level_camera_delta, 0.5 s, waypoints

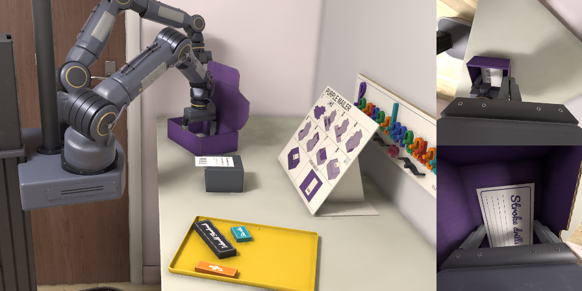R -43 649 1811, 0 100 -1, -84 0 -54, 105. L -53 480 1976, 13 97 -22, 83 2 55, 2. Base. Camera 1518, 1 35 94, 100 -4 0

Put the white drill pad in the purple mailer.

R500500500501500500505 L500500500500500498501 B500500500
